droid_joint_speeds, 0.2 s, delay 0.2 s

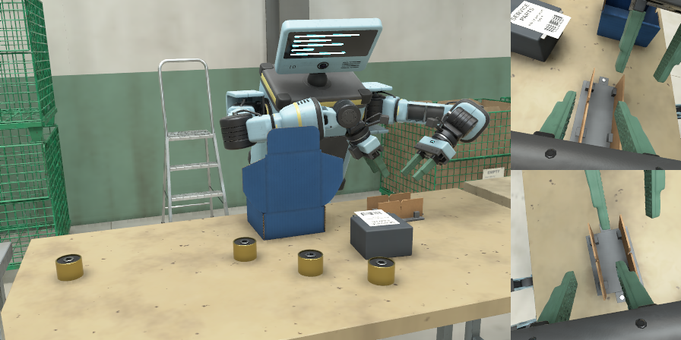R joints 119 24 -82 100 -81 67 -14, 488 40 141, 0 53 -85, 100 -2 -1, 50. L joints 113 46 -81 95 -58 61 -50, 544 110 137, -1 -74 -67, -100 1 1, 50. Torso joints 387. Base. Camera 1756 -707 501, -93 27 -24, 28 96 -3

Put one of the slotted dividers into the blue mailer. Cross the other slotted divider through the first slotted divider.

[-0.18, 0.04, -0.09, 0.09, -0.20, -0.18, 0.01, 0.71, -0.19, -0.03, -0.02, -0.07, -0.07, -0.09, -0.15, 0.71, 0.000, 0.000, 0.000, 0.00]
